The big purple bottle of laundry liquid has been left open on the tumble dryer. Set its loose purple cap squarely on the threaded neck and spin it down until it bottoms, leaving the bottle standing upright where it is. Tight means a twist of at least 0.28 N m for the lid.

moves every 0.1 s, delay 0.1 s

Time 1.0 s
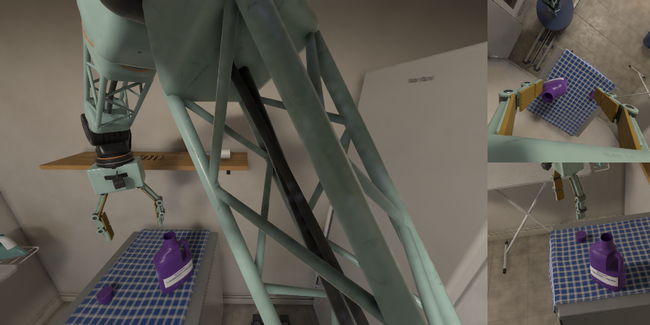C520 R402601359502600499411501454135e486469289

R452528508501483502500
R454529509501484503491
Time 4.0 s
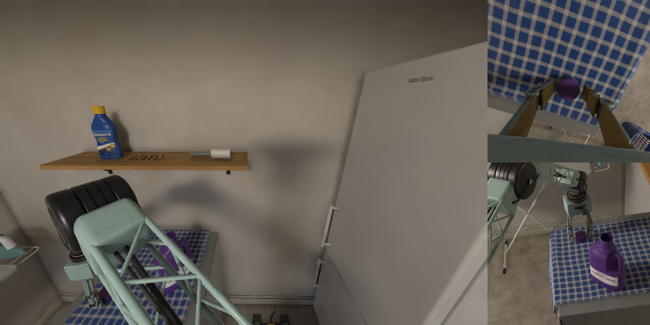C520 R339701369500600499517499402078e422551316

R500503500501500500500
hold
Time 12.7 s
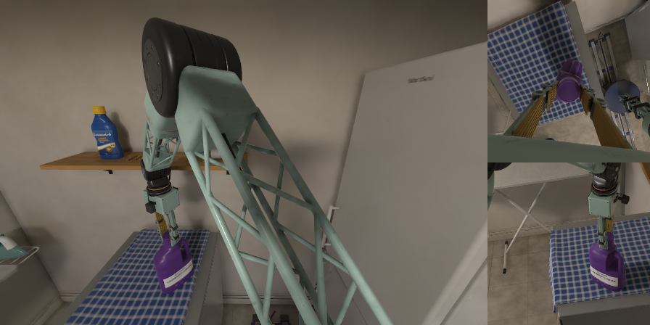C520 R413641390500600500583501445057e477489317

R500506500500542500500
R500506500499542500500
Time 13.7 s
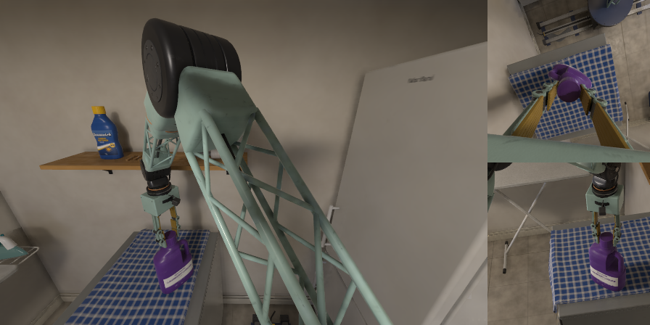C520 R413641390500600501449501414057e477489317

R501507500499541500500
R501507500499542501500
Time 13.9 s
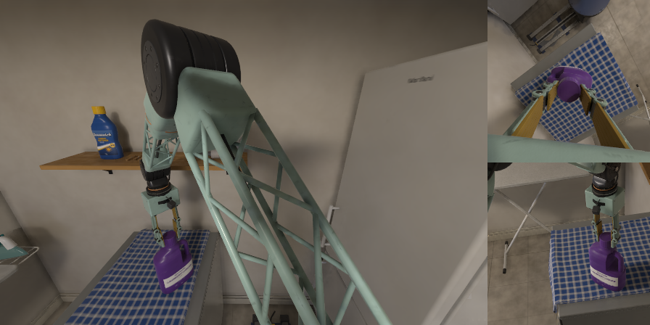C520 R413641391500600501426501433057e477489317

R501507500499542501500
R501507500499541500500
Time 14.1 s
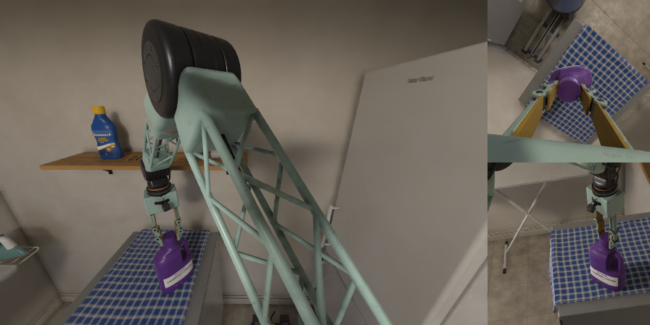C520 R413641391500600501409500458057e477489317

R500507499499541500500
R501507499500541501500
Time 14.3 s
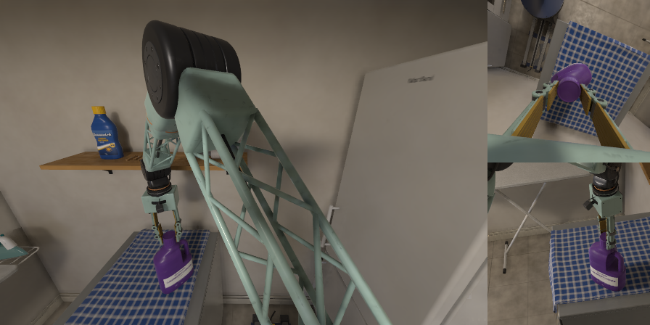C520 R413641391500600500401500487057e477489317

R501507499500541501500
R501507500499542500500
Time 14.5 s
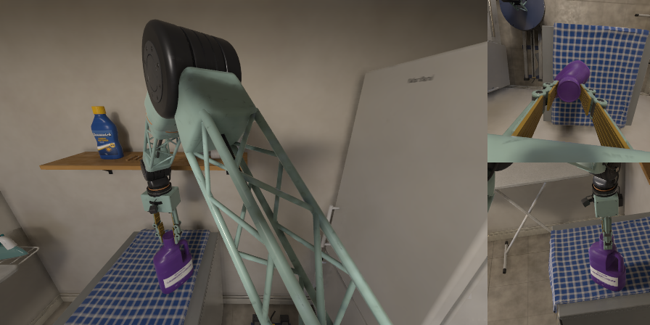C520 R413641391500600501401500517057e477489317

R500508500499542500500
R500508499500541500500
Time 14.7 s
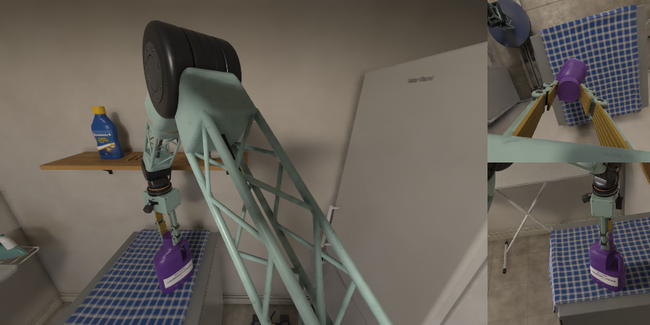C520 R413641391500600500411500546057e477489318

R500508498500541501500
R500508499500542501500
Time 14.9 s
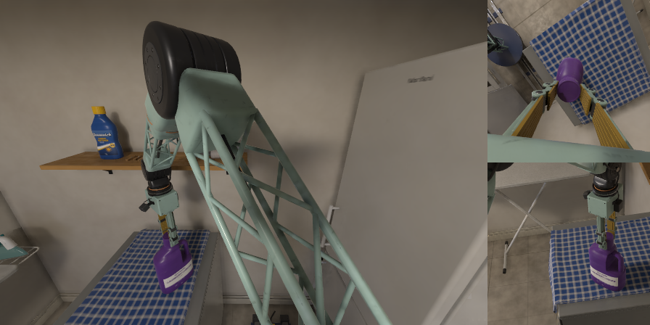C520 R413641391500600500429500570057e477489318

R501508499500541500500
R500508499500541500500
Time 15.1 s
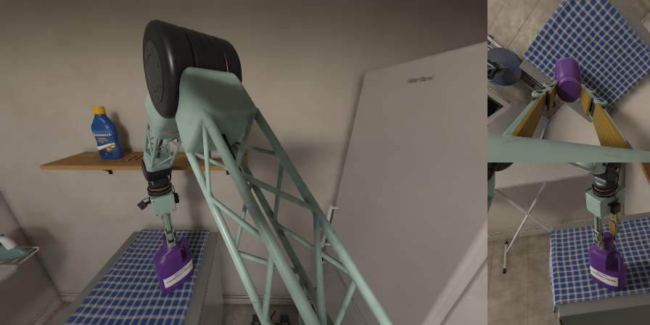C520 R413641391500600500453500588057e477489318

R500508499500534500500
R500508499500519500500
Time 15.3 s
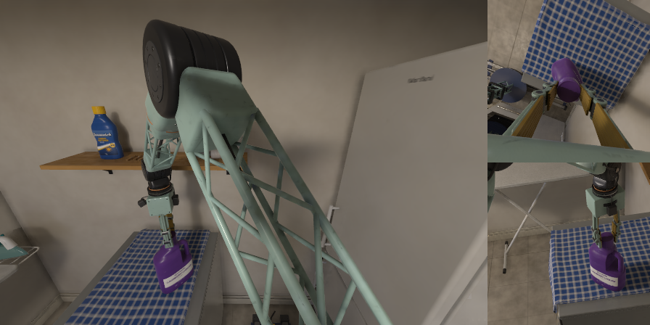C520 R413641390500600500480500598057e477489318

hold
hold
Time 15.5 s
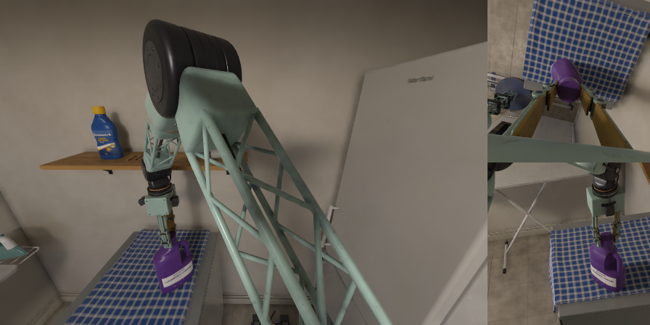C520 R413641390500600500489500599057e477489317

hold
R500504500
R500501500499501500517
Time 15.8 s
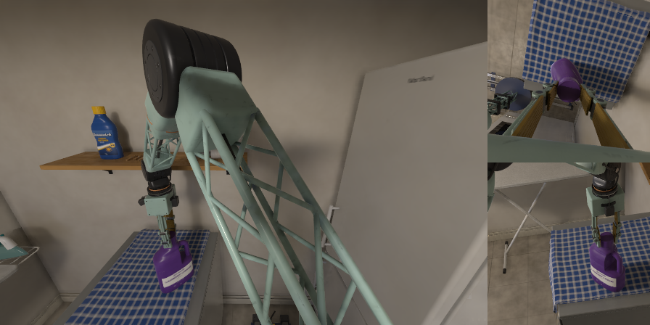C520 R413641390500600500489500599057e477489317

R500500500
hold
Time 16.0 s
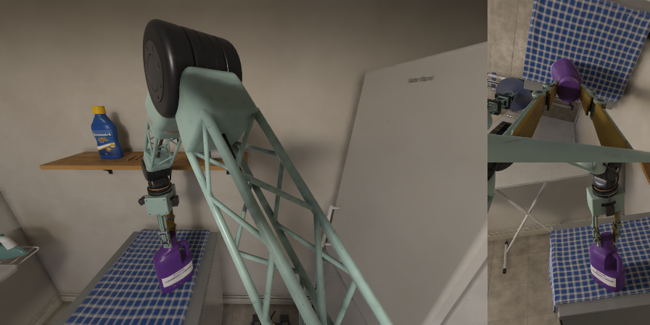C520 R414641390500600500490500599059e477489317

hold
R500498500
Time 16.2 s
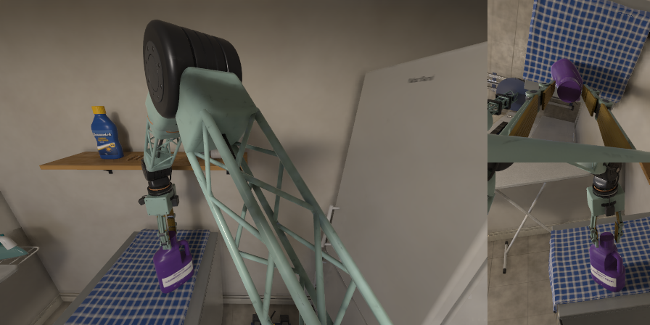C520 R414641390500600500490500599074e477489317

R500488500
R500477500
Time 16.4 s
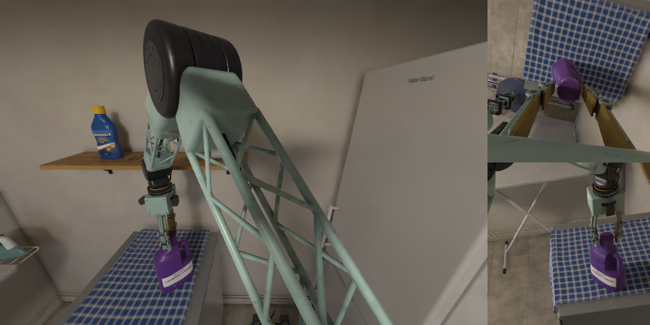C520 R414641390500600500490500600074e477489317

R500475500
R499480500500500500460
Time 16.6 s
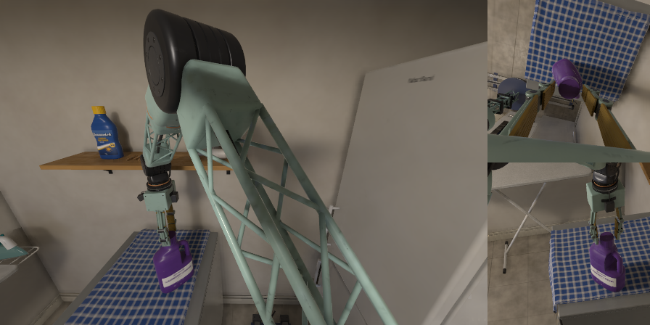C520 R414635390500600500490500600074e479487316

R499490500500500499460
R499497500500500499460
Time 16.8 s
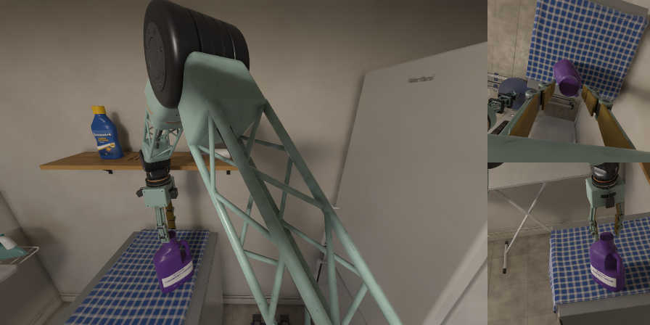C520 R413631390500600500490500600074e480486314

R499501500500500500460
R500501500500500500472
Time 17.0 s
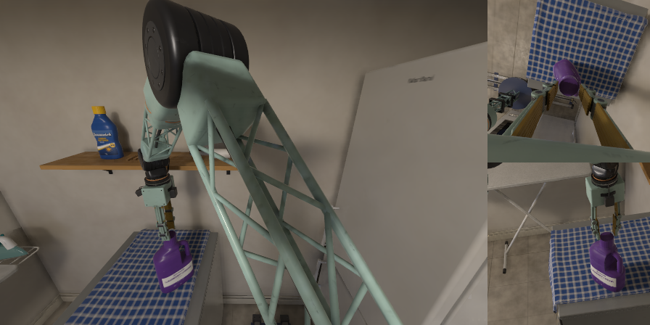C520 R413631390500600500490500600051e480485314

hold
R500500500
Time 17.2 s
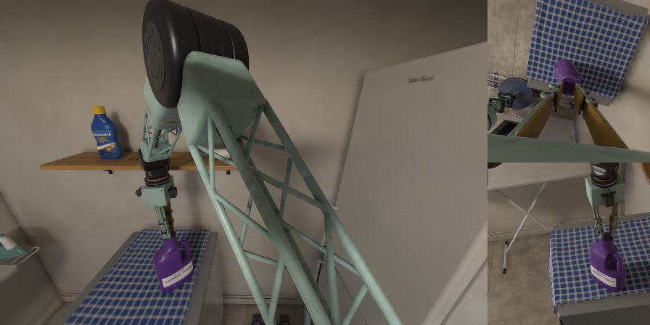C520 R413631390500600500490500600031e480485314

hold
R500501500
R500505500
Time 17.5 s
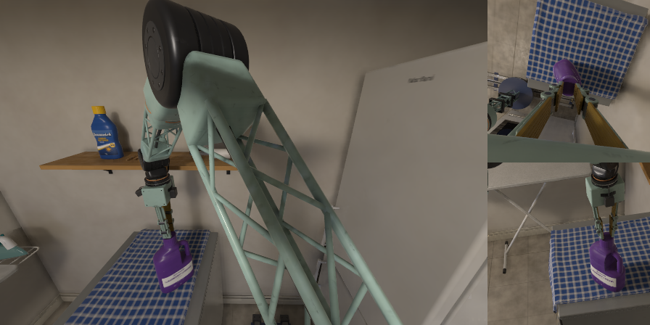C520 R413631390500600500490500600031e480485314

R500510500
R500512500
